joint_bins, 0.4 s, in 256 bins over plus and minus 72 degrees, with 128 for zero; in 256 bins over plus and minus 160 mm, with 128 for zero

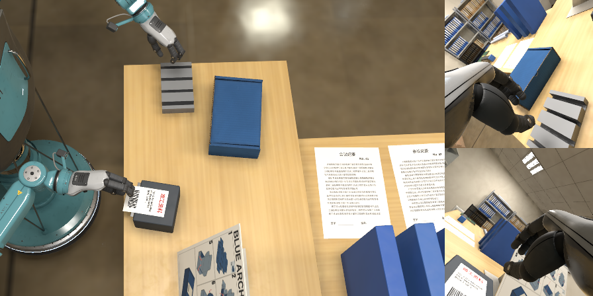R joints 21 51 -57 135 -46 -70 84, 464 -202 177, 75 -2 -66, 66 -3 75, 24, tips 15 27 124, 21 66 125, 4 67 125. L joints 47 55 -44 118 47 -63 29, 511 224 175, 13 -6 -99, -91 38 -14, 30, tips 15 -25 124, 21 -69 125, 4 -70 125. Torso joints 329. Base. Camera 675 -630 1453, 2 41 -91, 99 10 6

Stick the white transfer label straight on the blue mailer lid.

112 121 118 114 87 126 148 64 128 128 128 128 128 128 128 128 128 128 128 128 128 128 128 128 79 128 128 128 128 128 128 128 128 128 128 128 128 128
